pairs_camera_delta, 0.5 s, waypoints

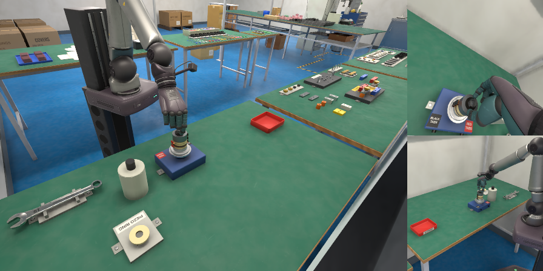R -82 -24 696, -4 81 59, 44 54 -72, 15, tips 15 26 125, 15 69 125, 6 43 74, -10 40 66, -21 39 60. Base. Camera 542, 4 -81 -58

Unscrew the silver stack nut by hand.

position x=-1 y=+0 z=-2 rotation rx=-2.2 ry=+40.1 rz=+28.6 grip=+1 thumb thumb_x=+0 thumb_y=+0 thumb_z=+0 index index_x=+0 index_y=+1 index_z=+0 middle middle_x=+0 middle_y=+0 middle_z=-1 ring ring_x=+0 ring_y=+0 ring_z=+0 little little_x=+0 little_y=+0 little_z=+0 | base forward=+0 left=+0 turn_left=+0.0
